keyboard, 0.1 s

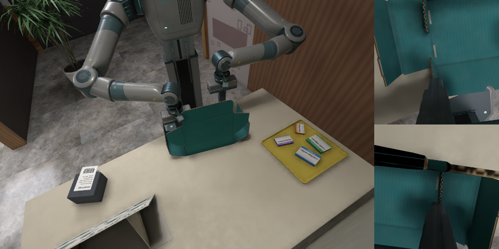R -124 711 570, 0 100 -1, -98 0 -20, 0. L 86 684 712, 0 100 0, -98 0 -20, 0. Base. Camera 790, -10 74 66, 99 14 0

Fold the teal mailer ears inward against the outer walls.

L> d2 f1 s8
